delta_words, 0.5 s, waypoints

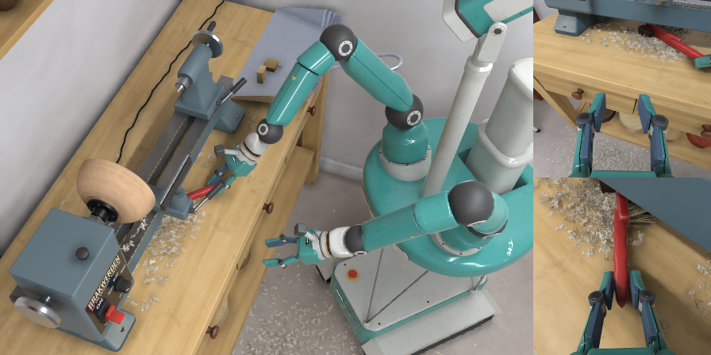R -156 1415 955, -66 68 -31, -42 0 91, 21. L 0 1364 718, -90 42 8, 8 0 100, 44. Camera 1440, -1 82 57, 100 1 0

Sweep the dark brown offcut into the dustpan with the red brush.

R right 30 up 2 away 7 cw 4 close 21 L right 0
